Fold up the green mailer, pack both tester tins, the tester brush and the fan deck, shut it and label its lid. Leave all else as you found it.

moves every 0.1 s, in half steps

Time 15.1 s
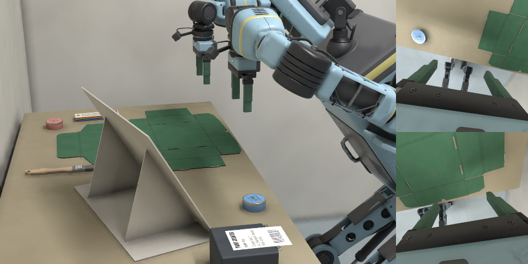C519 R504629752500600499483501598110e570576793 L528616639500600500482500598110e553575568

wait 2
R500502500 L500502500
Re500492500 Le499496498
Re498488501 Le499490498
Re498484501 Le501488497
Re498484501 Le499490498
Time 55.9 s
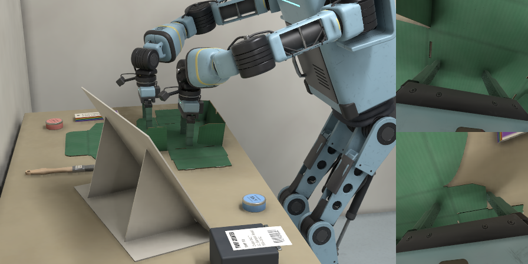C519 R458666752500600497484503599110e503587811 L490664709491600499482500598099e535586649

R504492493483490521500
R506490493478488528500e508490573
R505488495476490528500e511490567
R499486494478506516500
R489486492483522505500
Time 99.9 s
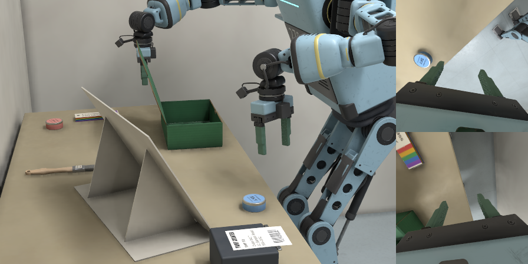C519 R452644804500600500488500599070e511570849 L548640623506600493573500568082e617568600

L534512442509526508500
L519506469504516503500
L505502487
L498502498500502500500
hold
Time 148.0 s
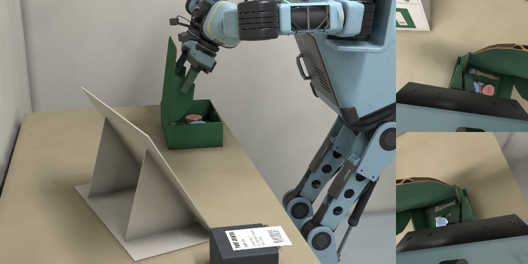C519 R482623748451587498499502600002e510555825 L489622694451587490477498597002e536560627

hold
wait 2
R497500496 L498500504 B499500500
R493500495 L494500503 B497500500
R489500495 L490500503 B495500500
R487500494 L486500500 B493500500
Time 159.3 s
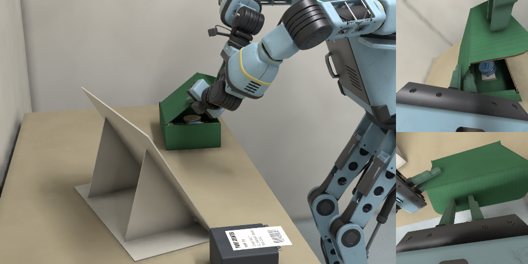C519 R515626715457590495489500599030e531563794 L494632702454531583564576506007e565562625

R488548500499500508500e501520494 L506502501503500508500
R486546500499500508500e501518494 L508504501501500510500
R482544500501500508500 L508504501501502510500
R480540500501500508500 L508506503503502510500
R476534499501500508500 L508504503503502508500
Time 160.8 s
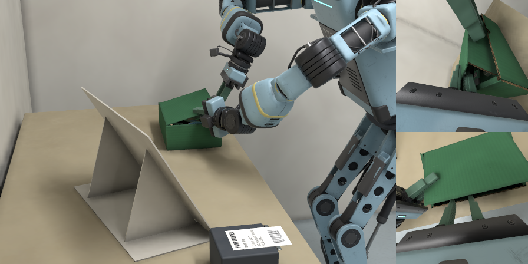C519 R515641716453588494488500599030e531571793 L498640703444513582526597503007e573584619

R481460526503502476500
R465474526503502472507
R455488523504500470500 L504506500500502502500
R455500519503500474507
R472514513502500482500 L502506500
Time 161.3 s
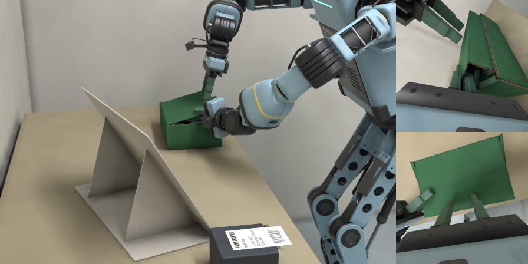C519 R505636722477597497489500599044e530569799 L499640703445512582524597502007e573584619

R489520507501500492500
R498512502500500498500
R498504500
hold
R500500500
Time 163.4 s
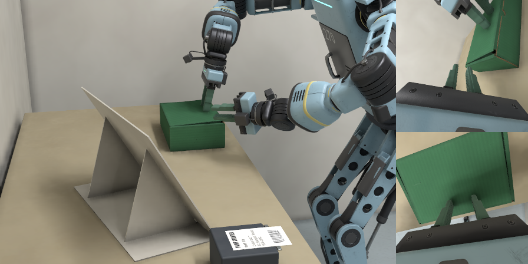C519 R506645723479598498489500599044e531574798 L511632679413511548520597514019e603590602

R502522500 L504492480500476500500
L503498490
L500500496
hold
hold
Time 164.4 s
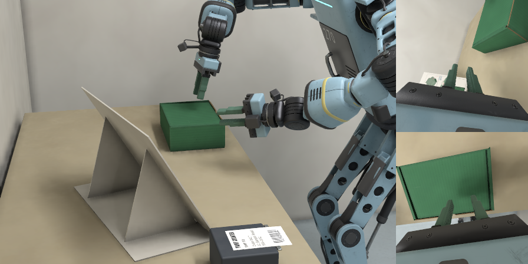C519 R499637733476597493473500596036e530569808 L514630659408515536521597513022e614584598

R436474597497464510487e514482598 L521496384495492495503
R436480595497466508500e519492593 L521502382495492495500
R436478595497466508493e523494588 L519500379494492497500
R436482595497466508500e526498580 L519502379494492497500
R434484597495466507494e527500572 L521502380495492495504
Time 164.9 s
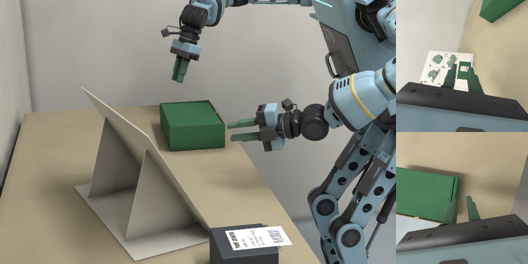C519 R481631759472594481444500583016e536566832 L520630627406520528524597510029e629574594

R436488597495466507500e527506562 L521504382495492495500
R436488597495466507497e526510552 L521506380494492497500
R436492595493464507500e521514539 L519506381496492498500
R439496587493464507500 L521508382496492498504
R453498569495470505500 L521510382494492497500
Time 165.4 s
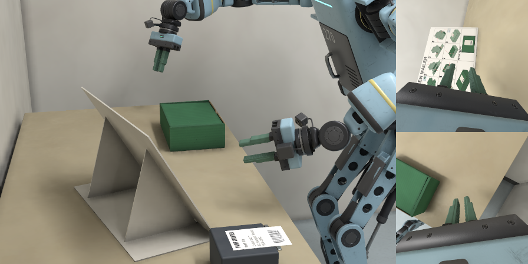C519 R464629784474591467422500562013e542569845 L525632595405524520526596507033e635570594

R470500545496478503500 L521510382492492497500
R485500520498488502500 L519510383492490497500
L518512389494490497500
L515510415496492498500
L509508445496494500500
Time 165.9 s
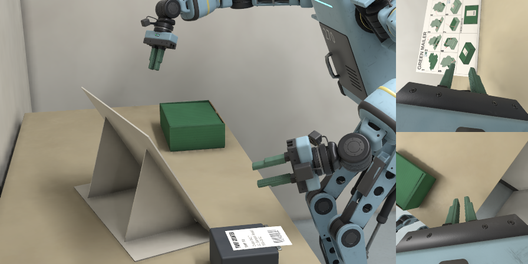C519 R461629788476590464417500556013e542571845 L530634569405527512528596504033e633572594

L503504474
hold
L500500500
hold
hold
B499503500
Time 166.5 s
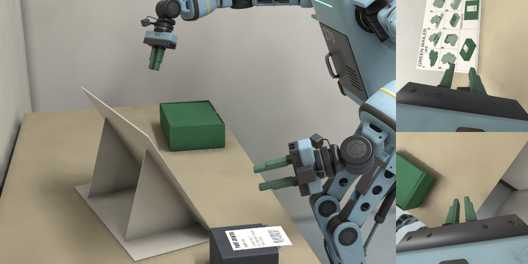C519 R461629788476590464417500556013e542571845 L530635566404527511527596503033e632572594

B498509501
B496515502
B495521503
B493526503
B492531504
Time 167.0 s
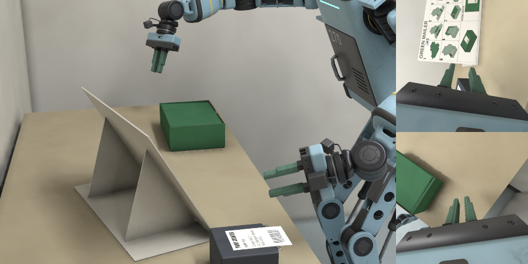C519 R465629776476590463417500555013e545571836 L536635555404527510527596503033e637572586

B491533504
B491535505
B491536505
B491535505
B491533504
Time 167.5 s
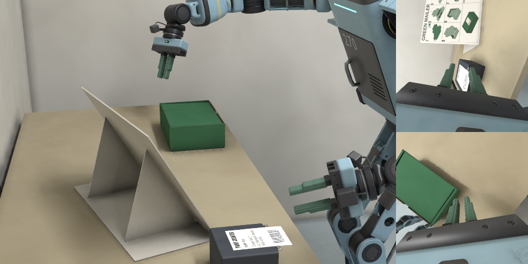C519 R472629755477590463416500554013e550571817 L546635535404527508527596504033e647572568

B492530504
B493526503
B494521503
B496516502
B498510501
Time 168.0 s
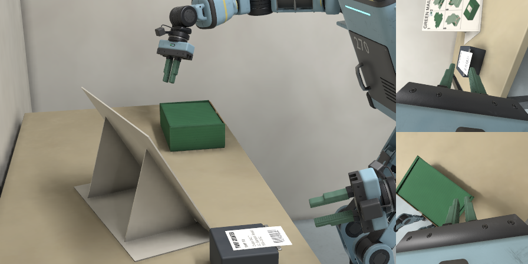C519 R476628742477590463415500553013e554571803 L553635524404527507527596504033e654572556

hold
hold
hold
hold
hold
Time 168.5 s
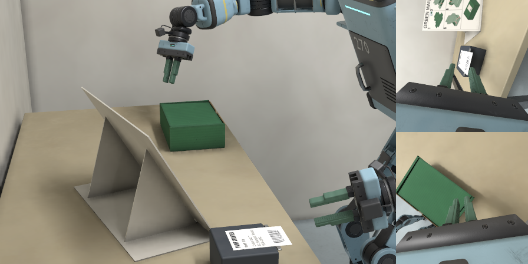C519 R476629742477590463415500553013e555571802 L553635523404527507527596504033e654572555

hold
hold
L498502500
L490512500499500504500
L478526498499498508500
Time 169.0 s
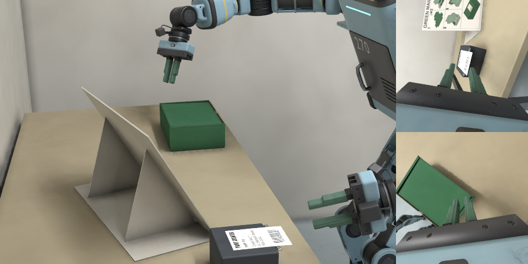C519 R476629742477590463415500553013e555571802 L552636523404526507526596504033e653573555

L464538496498498510500
L456544497498496510496
L456534497499498508500
L462518494499498506494
L465506492
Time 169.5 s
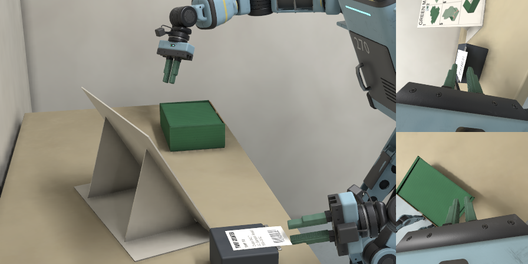C519 R476629742477590463415500553013e555571802 L541645521402518505518598503023e641585557

L466506495500500502500
L478504496
L492502499
hold
L500500500500500500477
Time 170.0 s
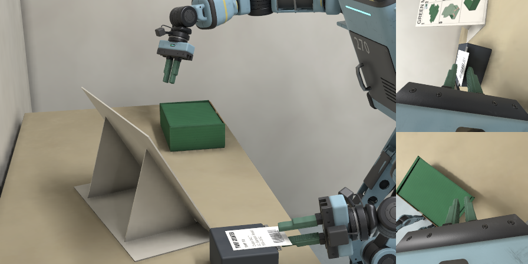C519 R476629742477590463415500553013e555571802 L537645521402517505517598503022e636588558

L500500500
hold
hold
hold
hold
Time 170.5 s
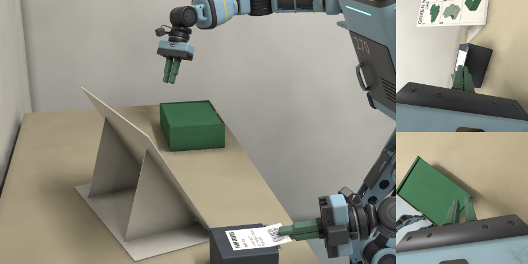C519 R476629742477590463415500553013e555571802 L537645521402517505517599503000e636588558

L502496500
L502488500499500496500
L504470499499500494500
L508454499499500494500
L514442500501498492500
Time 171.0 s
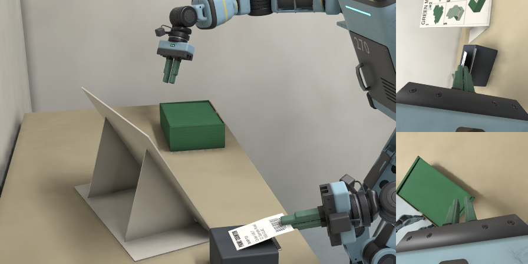C519 R476629742477590463415500553013e555571802 L538638521402521505521598503000e640582556

L513438510501500492500
L500448549
L485464591500500498500
L477474614
L479478614
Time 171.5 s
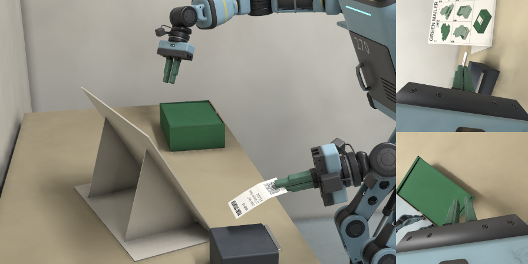C519 R476629742477590463415500553013e555571802 L536626540403524504524597504000e652572555

L481484604
L484488589
L485490581
L485490581
L483492580
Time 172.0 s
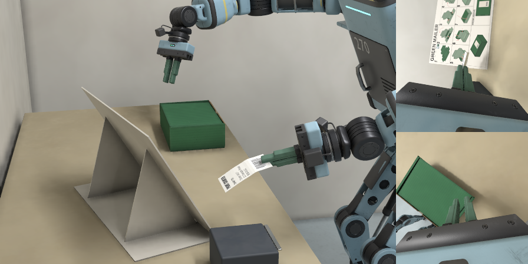C519 R476629742477590463415500553013e555571802 L532623564403524505524597504000e652572555

L482490584
L480490598500500502500
L478490612e459516501
L477492618e447518504
L475492616e436522508
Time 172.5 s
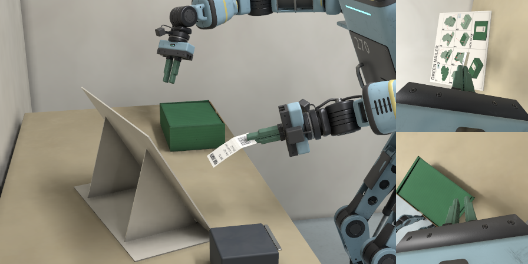C519 R476629742477590463415500553013e555571802 L527621592403524505524597504000e643576555

L477498618
L477496618
L479496618
L478496620e410534532
L479500618e404534543
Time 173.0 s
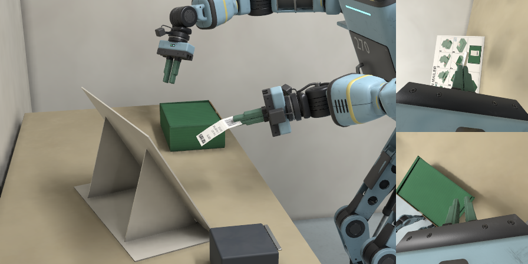C519 R476629742477590463415500553013e555571802 L521620623403524505524597504000e622585561

L477500618e404536553
L477502618e407538564
L479502618e409538572
L479504618e414538579
L479504618e421536588
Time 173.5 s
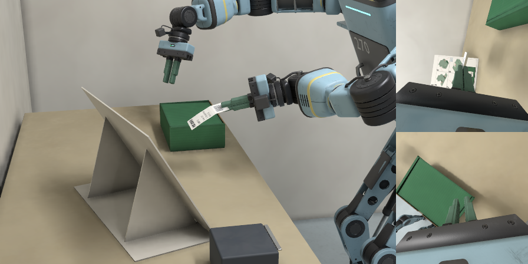C519 R476629742477590463415500553013e555571802 L515621655403524505524597504000e597595579

L479504618e428532594
L479506616e435526599
L479510618e445526604
L479510618e452522608
L479512616e462518609
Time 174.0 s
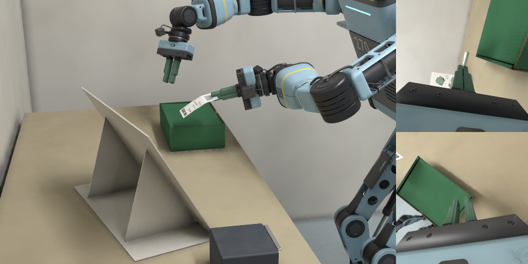C519 R476629742477590463415500553013e555571802 L509623686403524505524597504000e580602606

L479514616e470516613
L479514616e477512614
L481518616e485512615
L481520615e496508615
L483520603e503502606
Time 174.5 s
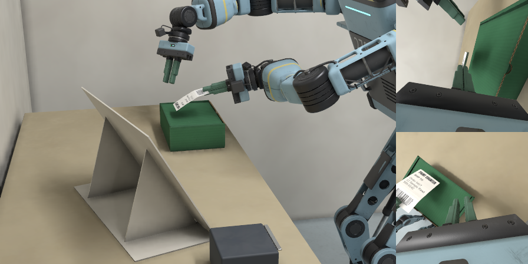C519 R476629742477590463415500553013e555571802 L503628717403524504524597504000e575606638

L486516577
L490512547
L495506519
hold
L500500498
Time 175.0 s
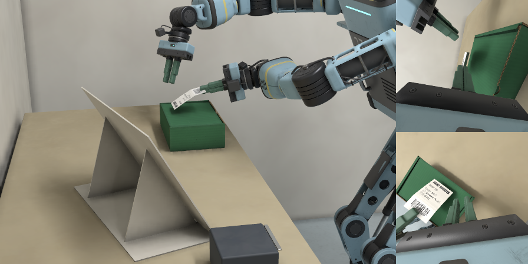C519 R476629742477590463415500553013e555571802 L501630726403524505524597504000e576606651

hold
R501502496 L498506498500502500500
R505508483 L496520497
R512516461500498500500 L494534497500502500500
R518526436 L500542498
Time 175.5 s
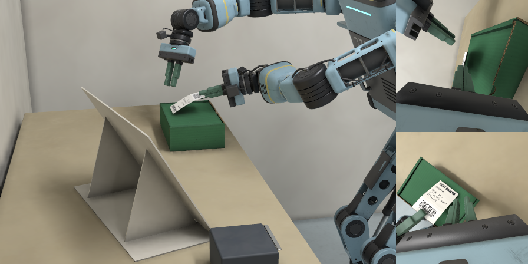C519 R478631736477590463415500552013e554572801 L501635726403524506524597503000e577607651

R523534423500498500500 L506542499
R523542423 L508538501
R518544438500498500500e489514468 L506526501
R510548465e493516479 L504514501
R504546488e498520489
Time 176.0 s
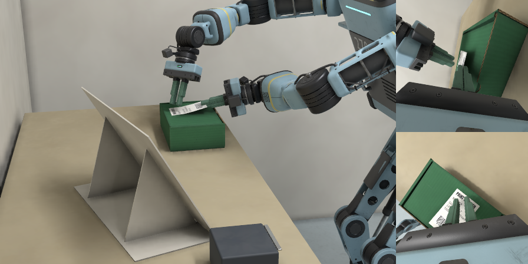C519 R482641721478590462414500551013e551576793 L502642726403524506524597504000e579611652

R500538500e501518494
R498520502
hold
R502508500500500500500
hold
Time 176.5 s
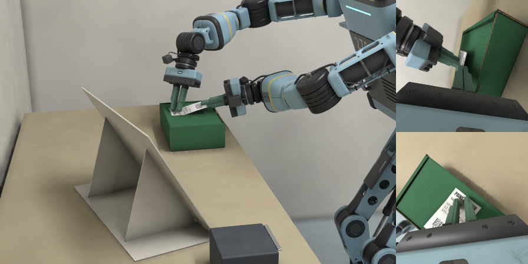C519 R482646721477590462414500551013e551579792 L502642726403524506524597504000e579611652

hold
L500500500500502500512
hold
hold
hold
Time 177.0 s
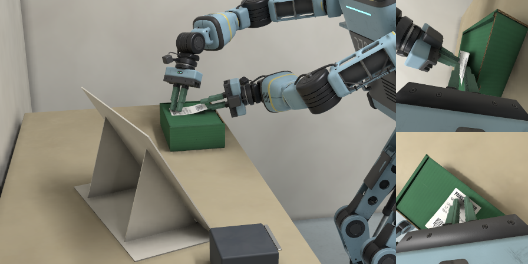C519 R482646721477590462414500551013e551579792 L502642726403524507524597503012e579611651

L506498501
L522494504
L541488499e498502486
L554478482e496502465
R506502501 L555470458500498500515e493502440
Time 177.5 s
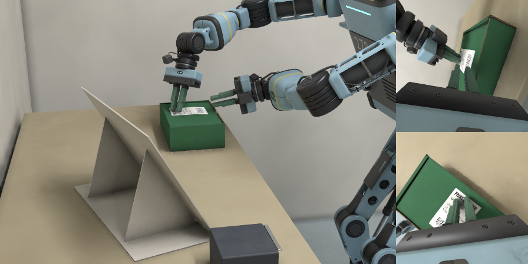C519 R482646721477590462414500551012e551579792 L512638724403524507524597503013e579611647

R516490503 L542470426e493500416
R530480505 L524472403500500500526e496494398
R541484507 L510476388e502486387
R545506509 L504480385500500502524e510482388
R529522507 L502482389e515480393
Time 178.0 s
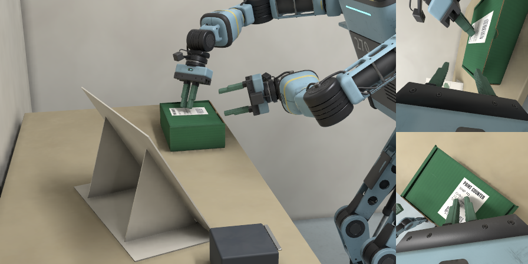C519 R491645722478590462414500551013e554577799 L517631697403523507524597503065e579609621

R514526502 L500484399500498500521e520480404
L500490423e518484428
R502510500 L500492451500500500509e513488456
L499498480e507494481
R506504501
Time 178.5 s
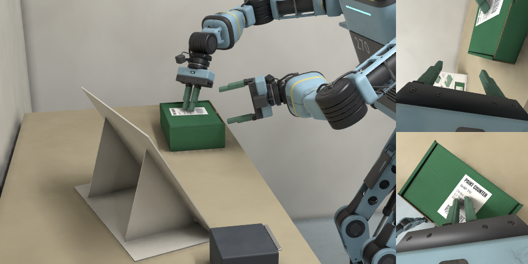C519 R492646723477590462414500551013e554578800 L518629683403524507524597503088e583605604

R514490502
R526478504
R539482506
R545502507
R532522505500500500500
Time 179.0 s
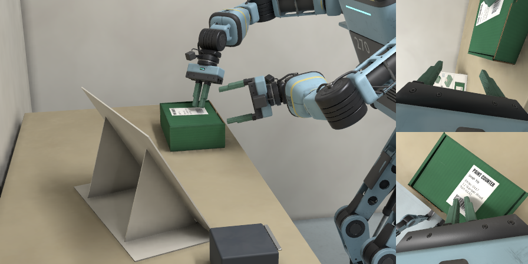C519 R501644724478590462414500551013e557576805 L518629683403524507524597503088e583605604

R514526502
R504518501
hold
hold
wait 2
R502482500
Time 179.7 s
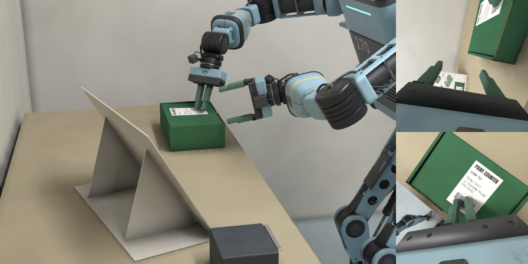C519 R502646724477590462414500551013e558578806 L518629683403524507524597503088e583605604

R503454505e502472511
R500432526
R500434553500500500518
R499444569
R496454574500500498535
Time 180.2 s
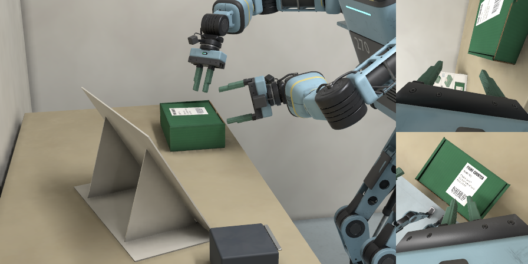C519 R502633732477590462414500551024e563571814 L517629683403524507524597503088e583605604

R496460574
R496460574500500500528
R498460573
R497462570500500500534e530482529
R497472554
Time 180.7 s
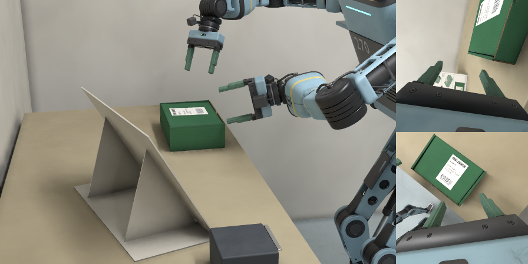C519 R501621753477590462414500551086e572567824 L517629683403524507524597503088e583605604

R496482536
R499492518
hold
hold
hold
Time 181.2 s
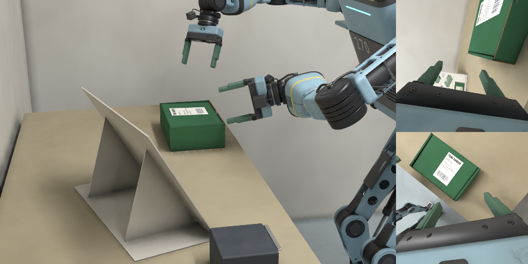C519 R500619758477590462414500551099e574566826 L517629683403524507524597503088e583605604

L517492481
L535482457500500500504
R500500498 L551474437e531482434
L556470430500500500507e536478429
L546474441e534480441
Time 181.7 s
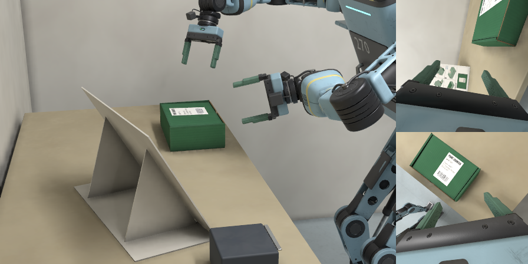C519 R500619758478590462414500551099e574566826 L529624669403524507524597503099e589602592

L530482462
L513490482
hold
hold
hold
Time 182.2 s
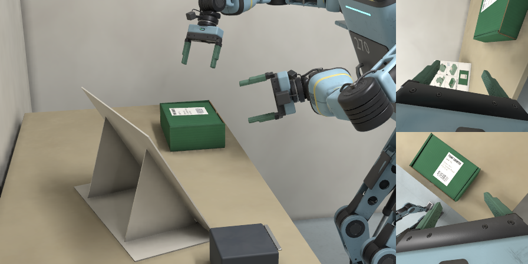C519 R500619758477590462414500551099e574566826 L531622666403524507524597503099e593600586

hold
hold
hold
hold
hold
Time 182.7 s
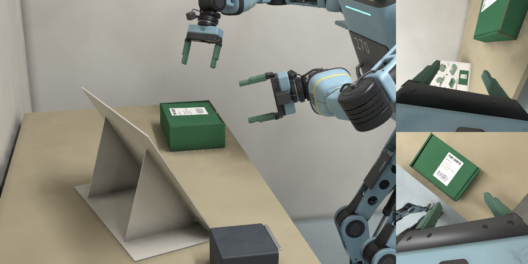C519 R500619758477590462414500551099e574566826 L531622666403524507524597503099e593600586

done
